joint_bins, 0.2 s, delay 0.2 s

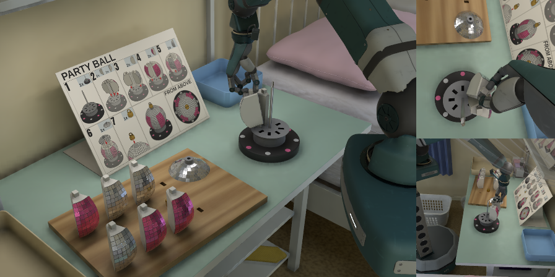R joints 63 53 72 58 -61, 295 -514 183, -62 6 -78, 79 -1 -62, 0, tips 17 49 120, 17 71 108, 6 43 74. Torso joints 691. Base. Camera 351 735 833, 5 -84 -55, -100 -5 -1

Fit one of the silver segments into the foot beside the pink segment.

130 124 136 121 126 0 128 128 128 128 128 128 128 128 128 128 128 128 128
